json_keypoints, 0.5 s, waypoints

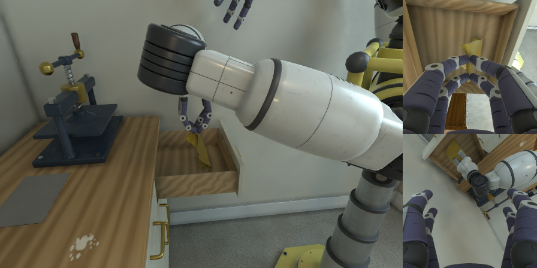R 654 87 1360, 39 42 -82, -20 91 37, 202, tips 29 -117 235, 29 116 235, -29 116 235, -29 -116 235. L 707 211 890, -1 -1 -100, -65 -76 2, 0, tips 30 10 236, 29 -14 236, -29 -13 236, -29 10 236. Camera 82 948 1350, 56 -69 -46, -78 -62 -1
{"right": {"points": [607.0, 36.7, 1459.0, 676.0, -14.0, 1319.9, 631.2, 187.4, 1400.8], "thumb": [29.5, -116.6, 234.6], "index": [29.5, 116.5, 234.7], "middle": [-29.5, 116.5, 234.7], "ring": [-29.5, -116.4, 234.7]}, "left": {"points": [707.7, 212.7, 1010.3, 700.0, 203.6, 890.5, 713.0, 218.8, 890.2], "thumb": [29.7, 10.4, 236.0], "index": [29.5, -13.5, 236.2], "middle": [-29.5, -13.1, 235.8], "ring": [-29.5, 9.8, 235.7]}}

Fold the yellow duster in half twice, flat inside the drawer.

{"right": {"points": [606.8, 36.2, 1459.5, 675.8, -14.6, 1320.4, 631.0, 186.9, 1401.3], "thumb": [29.5, -116.6, 234.7], "index": [29.5, 116.3, 234.7], "middle": [-29.5, 116.3, 234.7], "ring": [-29.5, -116.3, 234.7]}, "left": {"points": [749.9, 252.6, 1072.3, 742.8, 246.0, 952.3, 756.8, 260.3, 952.4], "thumb": [29.6, -0.3, 231.6], "index": [29.5, 1.4, 230.2], "middle": [-29.5, 1.5, 230.0], "ring": [-29.5, -3.4, 229.9]}}
